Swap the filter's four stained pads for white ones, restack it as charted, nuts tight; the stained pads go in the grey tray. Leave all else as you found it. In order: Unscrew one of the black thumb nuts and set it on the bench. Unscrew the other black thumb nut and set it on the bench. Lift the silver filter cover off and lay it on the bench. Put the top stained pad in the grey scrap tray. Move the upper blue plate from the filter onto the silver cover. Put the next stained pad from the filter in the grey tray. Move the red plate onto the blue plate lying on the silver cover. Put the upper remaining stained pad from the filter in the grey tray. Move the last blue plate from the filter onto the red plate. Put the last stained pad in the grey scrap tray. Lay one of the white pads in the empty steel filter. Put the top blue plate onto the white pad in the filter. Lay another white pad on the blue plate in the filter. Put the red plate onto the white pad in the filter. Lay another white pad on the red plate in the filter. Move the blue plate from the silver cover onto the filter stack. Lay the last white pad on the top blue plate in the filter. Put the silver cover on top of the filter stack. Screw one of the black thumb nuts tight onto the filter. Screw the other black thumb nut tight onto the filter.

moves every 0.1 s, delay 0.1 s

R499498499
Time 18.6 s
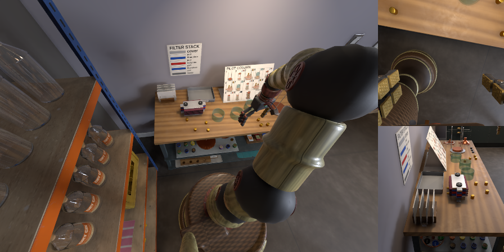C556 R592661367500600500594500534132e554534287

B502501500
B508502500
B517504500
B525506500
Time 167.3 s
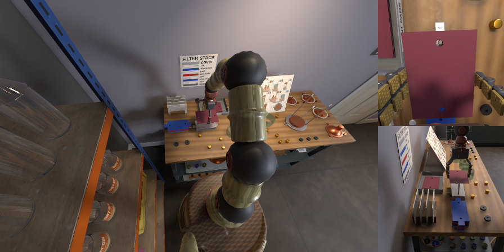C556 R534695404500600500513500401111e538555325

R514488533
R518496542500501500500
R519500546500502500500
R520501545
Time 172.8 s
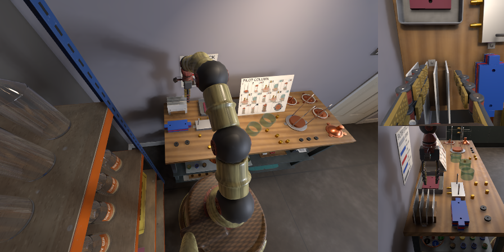C556 R492687436501600501512501401038e516573342

R457497490500498501488
R466498492
R477499495
R490498497
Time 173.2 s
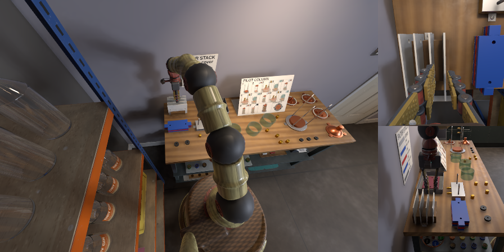C556 R475687433500600501514501401022e509574341

hold
hold
hold
hold
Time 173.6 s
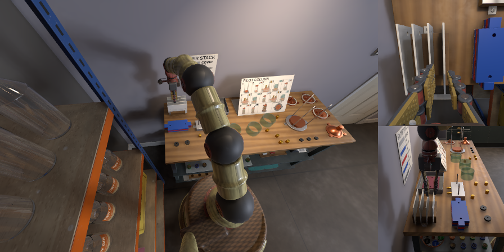C556 R473687432500600501513501401022e509574341

hold
R502499500
hold
hold
R502498499
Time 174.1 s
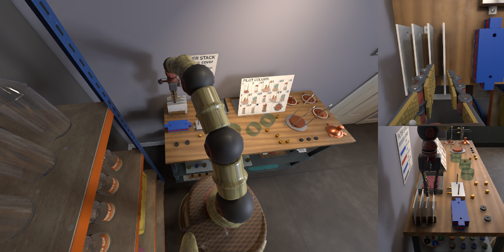C556 R473687433500600500514500401022e509575341

hold
hold
R503507497500500500496
R505515495500501500495
R506519494
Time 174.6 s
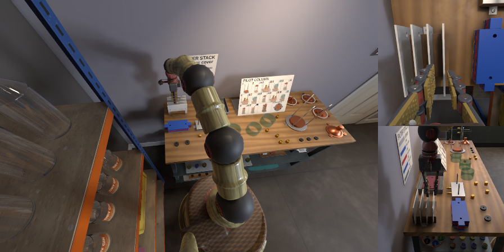C556 R474691432500600500513500401022e509575342

R504517496
R503516498
R502514499
R502508499
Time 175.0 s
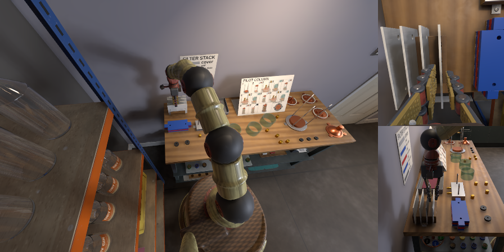C556 R475698431500600500513500401017e509578343

R501502499
hold
R501498499500500500483
hold
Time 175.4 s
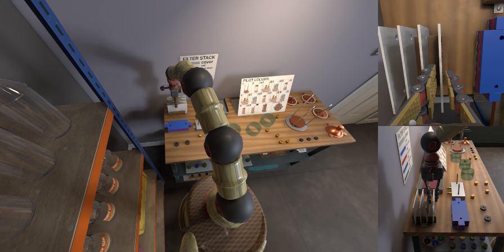C556 R475699431500600500513500401017e509579343

hold
hold
hold
hold
hold
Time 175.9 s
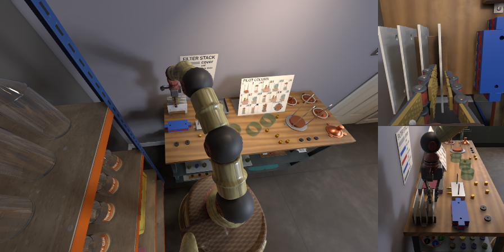C556 R475699431500600500513500401006e509579343

hold
hold
hold
hold
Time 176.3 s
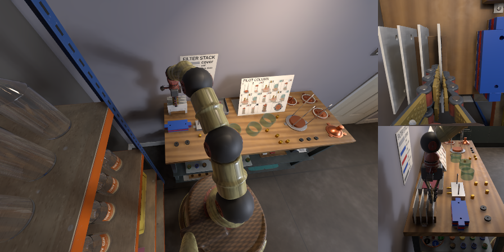C556 R475699431500600500513500401003e509579343

hold
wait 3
R502487499
R502475499
R502465498
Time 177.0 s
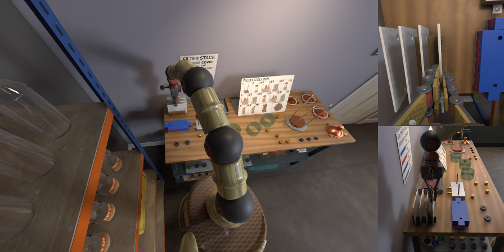C556 R475694431500600501513501401003e509576341

R504465496502500501500
R512474491507500503500
R521485485512500504500
R527494480516500505500
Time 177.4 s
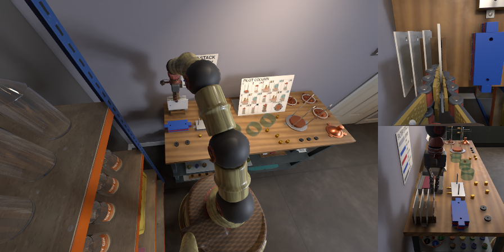C556 R480684427496599511512511401003e515563332

R527496479518500505500
R527499479518500505500
R527500480517500504500
R527501481517501504500
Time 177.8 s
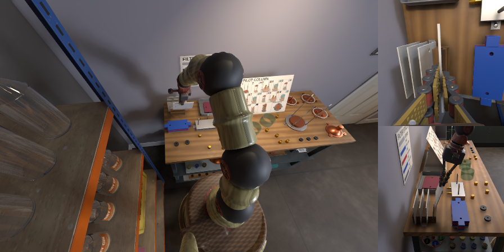C556 R491684419489592537511538408003e523551316

R525500481517501504500
R520499483514500503500
R516499488511501501500
R515500491509501501500
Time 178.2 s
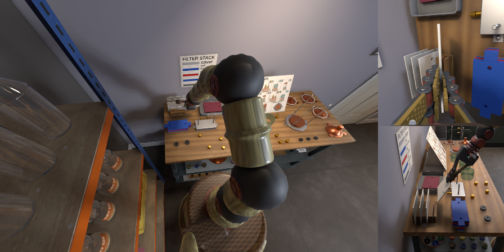C556 R499684413485581556507558419003e528548307

R516501491509501501500
R520500487512501501500
R525501482516502502500
R527502479518502502500
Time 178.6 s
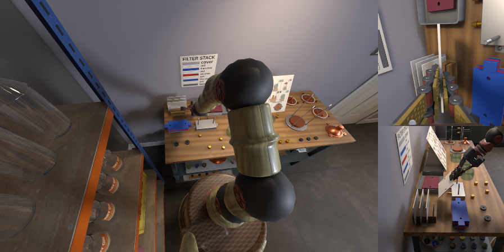C556 R508685407484569570505572430003e531548302

R528502479519502501500
R527503480519502500500
R527504481519501500500
R527504481519501500500
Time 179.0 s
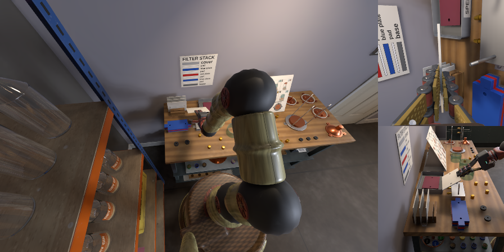C556 R519686399485547587503588453003e534555304

R527504480519502500500
R525504480518502500500
R523504482516502500500
R519503487513501500500
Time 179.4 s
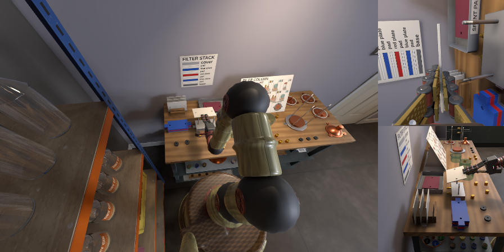C556 R529688390487523596502597477003e539569311

R514502491510501500500
R507501495
Re499505533
R500498499
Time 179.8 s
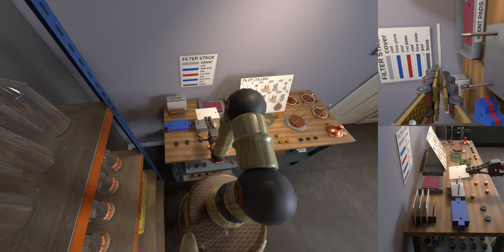C556 R533689388488514598501599486003e541575315

Re499502528
Re499503524
R501499500501500500500
hold
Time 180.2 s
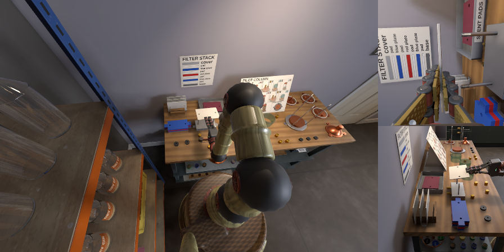C556 R533689388488514598502599486003e541575320

hold
hold
hold
R500509498e499511513
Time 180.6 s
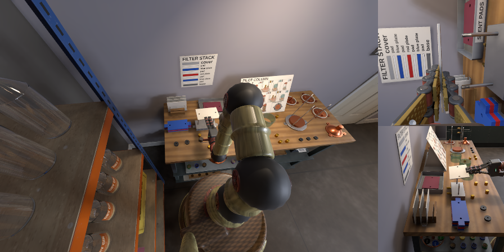C556 R533689388488514598502599486003e542575320

R501519497
R501522497
R501518498
R500509498
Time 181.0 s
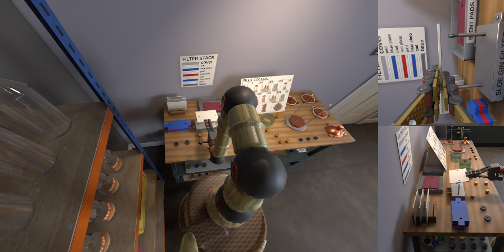C556 R533698387488513598501599487003e542584326

R500502498
hold
hold
hold
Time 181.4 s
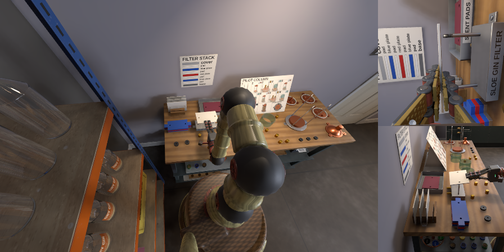C556 R533699387488514598502599486003e542585327

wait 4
R499499499
R499501499500501500500
R500502499
R500502499
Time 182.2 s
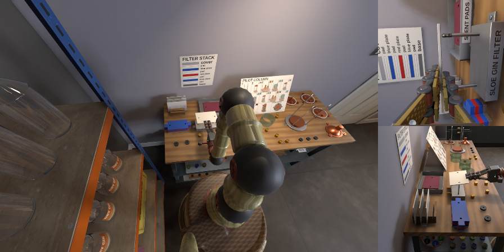C556 R533700387489514598501599486003e541586327

R500503499
R500503499
R500502499
hold
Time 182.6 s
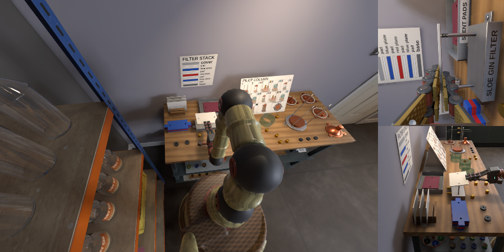C556 R533702387489514598501599486003e541588328

hold
hold
R501506499498500499500
R501514500496500499500
R500519500495500499500
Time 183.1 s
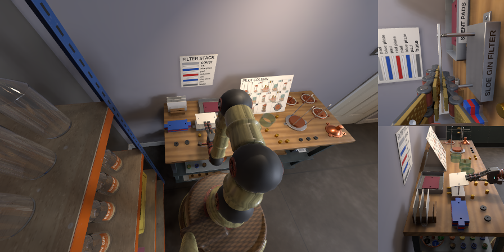C556 R533704387489516598502599484003e541589329

R500521500495500500500
R500518499495500500500
R501513499496500499500
R501510499
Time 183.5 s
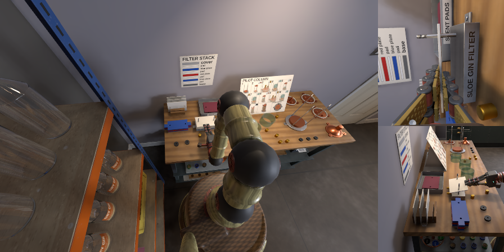C556 R533713387489523597503597477003e541593331

R500508499499500500521
R500504499
hold
hold
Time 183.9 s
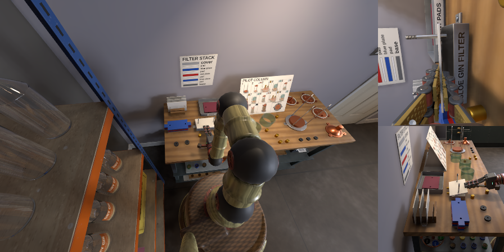C556 R533716387489524596503597476003e541595332

hold
hold
R500499499
hold
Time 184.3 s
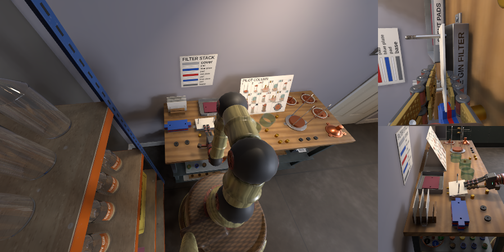C556 R533716387489524596503597476026e541595332

hold
hold
R501498489
R502497480
